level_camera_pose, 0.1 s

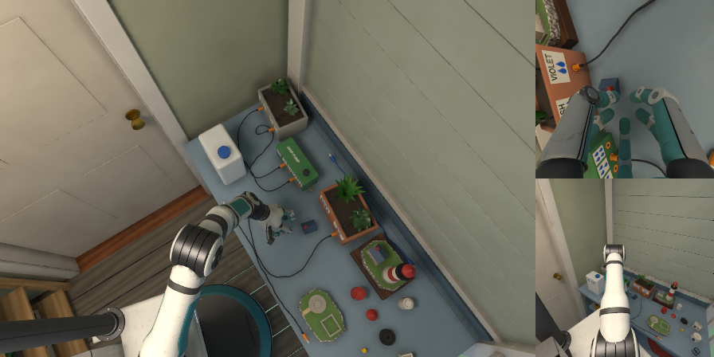R 15 1378 278, 53 84 -11, -57 44 69, 35, tips 0 -26 147, 24 -8 147, 15 21 147, -15 21 147, -25 -8 147. Base. Camera 1474, -4 95 32, 100 4 0
R504844319553584489443544569035t500500500i500500500m500500500r500500500l500500500 B500500500

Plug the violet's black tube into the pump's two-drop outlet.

R500844321545589490459531586035t500499500i501500500
